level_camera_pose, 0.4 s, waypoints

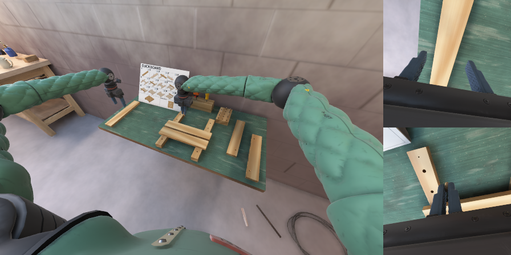R -50 552 679, 0 100 -1, 92 -1 -39, 6. L -520 548 771, 0 100 1, 92 0 -39, 74. Base. Head 11 45. Camera 641, 0 72 70, 100 0 0
R488638420500600499592499461006 L370637443500600501592500461074 B500500500 E500500

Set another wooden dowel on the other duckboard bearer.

R474641418500600500592500460000
